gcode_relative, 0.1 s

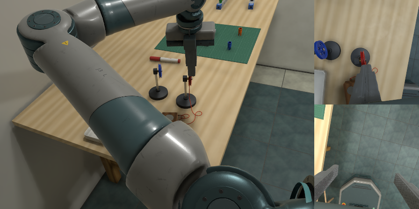R 723 14 334, 0 0 -100, 0 -100 0, 128. L 583 422 150, 14 3 -99, 21 -98 0, 0. Camera -83 236 660, 66 32 -68, 34 -93 -11

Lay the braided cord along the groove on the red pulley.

T2 G91 G1 X3.7 Y0.7 Z0.3 A0.0 B0.0 C0.0 S0.1
